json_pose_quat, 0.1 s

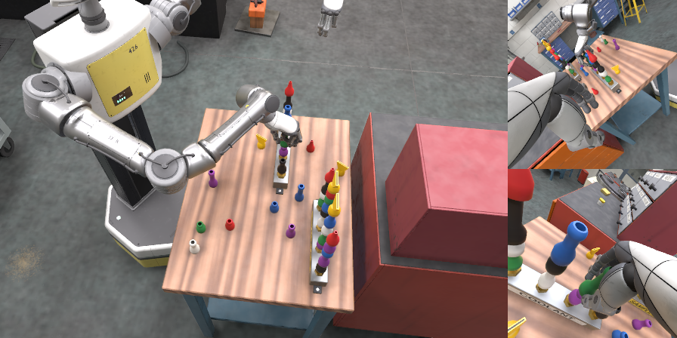R 565 235 143, 0 0 -100, 87 49 0, 23, tips 15 31 134, 26 71 135, 7 70 135, -11 47 60. L 439 640 297, 0 0 -100, -37 93 0, 42, tips 14 -21 134, 26 -80 135, 6 -80 135, -11 -43 71. Base. Camera 987 -465 1196, -34 43 -83, 78 62 0
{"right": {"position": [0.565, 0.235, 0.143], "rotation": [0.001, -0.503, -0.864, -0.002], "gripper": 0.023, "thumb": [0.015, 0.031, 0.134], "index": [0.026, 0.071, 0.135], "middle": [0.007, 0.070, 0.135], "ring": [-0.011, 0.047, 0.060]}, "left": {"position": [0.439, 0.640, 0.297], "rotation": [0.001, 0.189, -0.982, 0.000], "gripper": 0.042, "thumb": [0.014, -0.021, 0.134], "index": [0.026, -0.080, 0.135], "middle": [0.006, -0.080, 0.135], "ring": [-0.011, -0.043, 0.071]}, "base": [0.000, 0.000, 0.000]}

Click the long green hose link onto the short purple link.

{"right": {"position": [0.565, 0.234, 0.134], "rotation": [0.007, -0.504, -0.864, 0.002], "gripper": 0.008, "thumb": [0.018, 0.064, 0.121], "index": [0.023, 0.053, 0.129], "middle": [0.006, 0.053, 0.128], "ring": [-0.011, 0.046, 0.061]}, "left": {"position": [0.439, 0.639, 0.297], "rotation": [0.000, 0.189, -0.982, 0.000]}}
